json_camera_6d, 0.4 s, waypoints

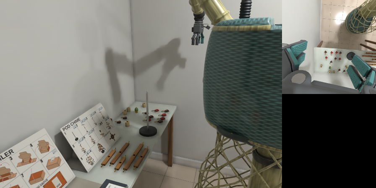R 448 -394 1584, 4 94 33, -56 29 -78, 112. Base. Camera 803, -4 -94 -33
{"arm": {"position": [0.448, -0.394, 1.584], "rotation": [0.827, 0.154, -0.540, -0.560, 0.291, -0.775], "gripper": 0.112}, "base": [0.000, 0.000, 0.000]}

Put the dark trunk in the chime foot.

{"arm": {"position": [0.449, -0.394, 1.584], "rotation": [0.828, 0.155, -0.540, -0.560, 0.292, -0.775], "gripper": 0.112}, "base": [0.016, 0.001, 0.151]}
